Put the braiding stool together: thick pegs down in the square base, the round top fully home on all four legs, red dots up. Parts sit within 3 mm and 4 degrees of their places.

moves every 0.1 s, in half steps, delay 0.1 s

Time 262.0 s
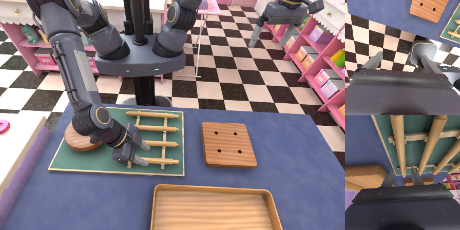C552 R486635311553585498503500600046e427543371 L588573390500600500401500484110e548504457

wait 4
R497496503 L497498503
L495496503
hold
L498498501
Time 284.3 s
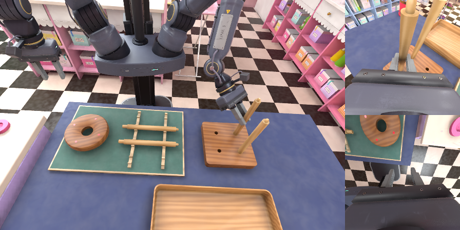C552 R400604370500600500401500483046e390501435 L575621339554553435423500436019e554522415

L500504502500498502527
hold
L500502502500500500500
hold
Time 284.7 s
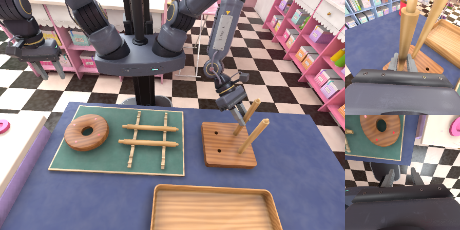C552 R400604370500600500401500483046e390501434 L575622339555553435424500435030e554523415

hold
hold
hold
hold
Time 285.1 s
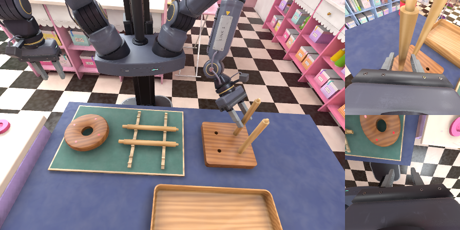C552 R400604370500600500401500483046e390502435 L575622339555553435424500435046e554523415

hold
L484494515501498504500
L466490529504496509500
L440492533509490521500
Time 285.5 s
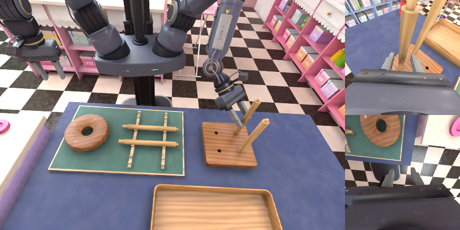C552 R400604370500600500401500483046e390502435 L573621341554555436424499435046e554522415

L421498528517484533500
L408504514520480542500
L401508500523478547500
L394510488525478549500
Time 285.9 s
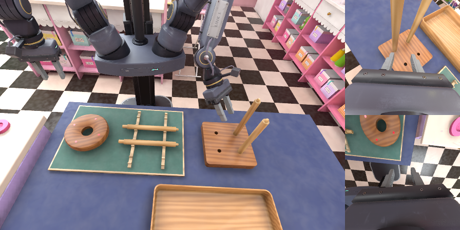C552 R400604370500600500401500483046e390501434 L557621345545573449434490426046e548516419

L391510483524478551500
L389510481522478551500
L390510479524478551500
L392510479524478551500e521548456
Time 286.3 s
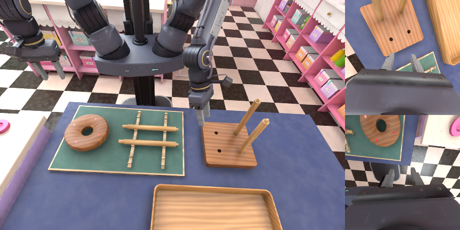C552 R400604370500600500401500483046e390502434 L534623341522592469452483414046e546518415

L390510477524478551500e520556451
L390510477524478551500e515560450
L393508475523478549500e508564451
L395508476523478549500
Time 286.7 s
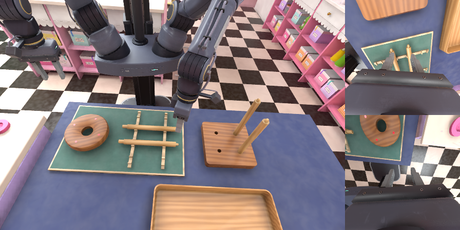C552 R400604370501600500401500483046e390502435 L511625335490599487472485405046e549529405

L397508474523478549500
L409512477520480544500
L420518480517482539500
L446526486513488530500
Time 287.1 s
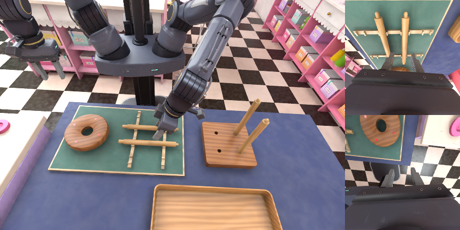C552 R400604370501600500401500483046e390502435 L491628330459591499491495401046e549543395

L465532493509492521500
L482530498503494511500
L492522500501496504500
L500512502
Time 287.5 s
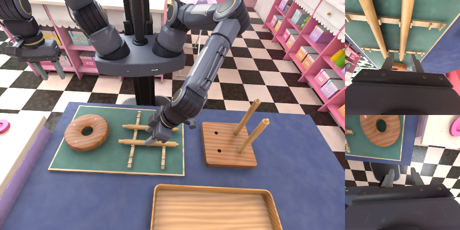C552 R400604370501600500401500483046e390502435 L484634328448585501497500400046e549553391

hold
hold
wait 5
L501512502500500502500
L501526502
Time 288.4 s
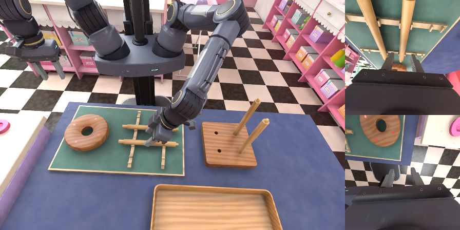C552 R400604370501600500401500483046e390502435 L484635328447585501497500400046e549553390

L501538502
L500542502500502500500e502534490
L500536502
L500526502
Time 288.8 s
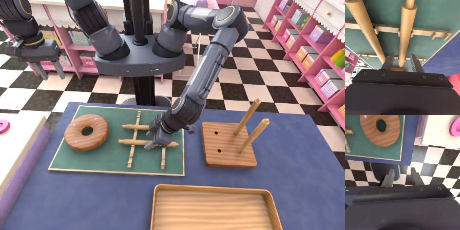C552 R400604370501600500401500483046e390502435 L484642328447585502497500400046e550558389

L501516502
L501510502
hold
hold
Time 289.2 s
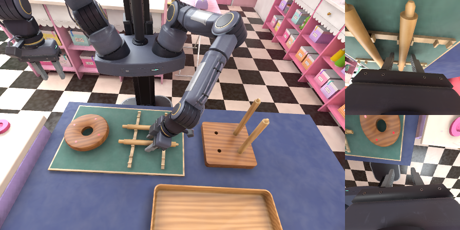C552 R400604370501600500401500483046e390502435 L484647328447585502496500400046e550561388

L500498502500500500460
L500498502500500500460
L500498502500500500460
L500498502500500500460
hold
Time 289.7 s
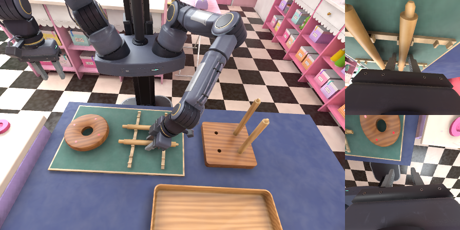C552 R400604370501600500401500483046e390502435 L484647328447585502496500400026e550561388

hold
hold
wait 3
L504478501
L510456500499500496500
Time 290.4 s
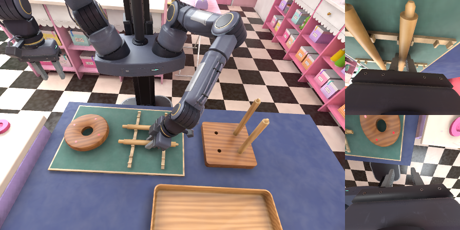C552 R400604370501600500401500483046e390502435 L484647328447585502496500400019e550561388

L525434500500500485500
L544424499500500475500
L567420494499500461500
L586426493498500450500e464428520
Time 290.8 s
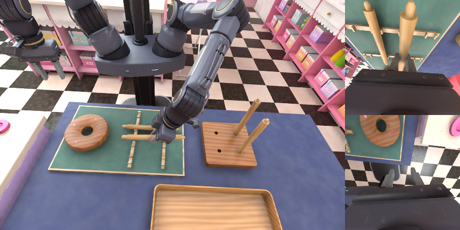C552 R400604370501600500401500483046e390502435 L491633328458591502496500400019e548551391

L592436494499498444500e461442515
L593446492499498444500
L593452492499500444500
L595458493498500444500
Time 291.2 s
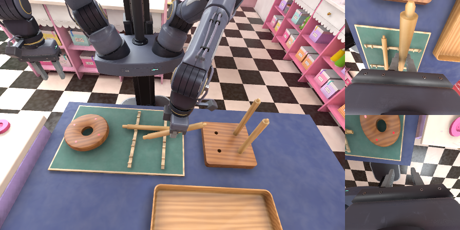C552 R400604370500600500401500483046e390501435 L509620326495600501497501400019e540538395

L595464493498500442500
L590468494500500442500
L590472494500500442500
L588476493498500444500
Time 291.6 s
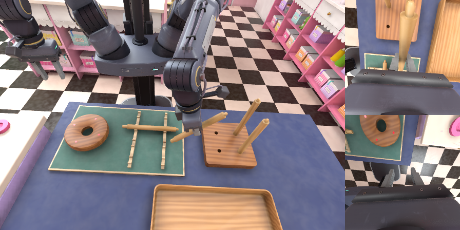C552 R400604370500600500401500483046e390501435 L529613324536593500498501400019e531533395

L588480493498500444500
L586480495499498444500e469520482
L574484494498500450500
L563494495499500456500
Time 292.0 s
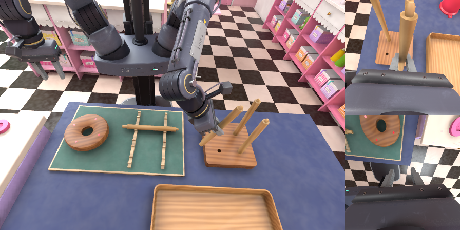C552 R399604370501600500401500483046e390502435 L546609322568573500499500400019e524534393

L548506498499500465500
L533514498500500475500
L518516500500500485500
L510514502500500492500
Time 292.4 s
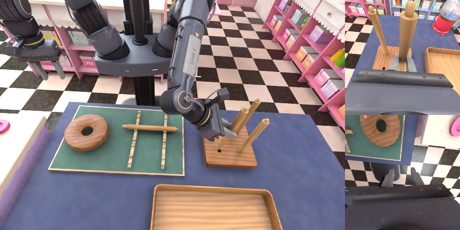C552 R400604370501600500401500483046e390502435 L555610321583556499499500400019e520539389

L503510503
L501504502
hold
hold
hold
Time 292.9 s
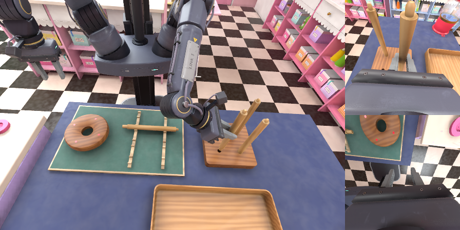C552 R400604370501600500401500483046e390502435 L556612321584554499499500400019e519541388

L500500502
L500504502
L501508502499500498500
L501508502
L501510502
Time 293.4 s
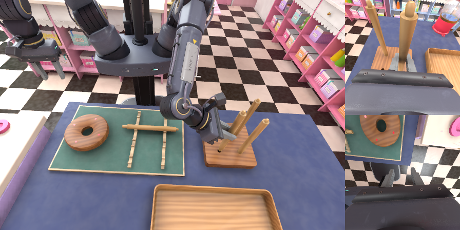C552 R400604370501600500401500483046e390502435 L556614321585553499499500400019e519541388

L501510502
L501510502
L501508502
L501508502
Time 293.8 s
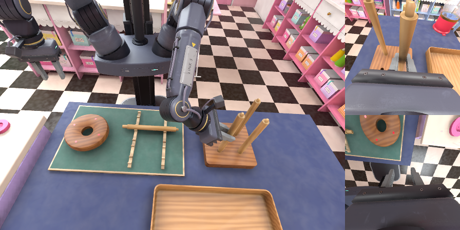C552 R400604370501600500401500483046e390502435 L556616321585553499499500400019e518543387

L501512502
L502514500500500500500
L501510502
L501510502
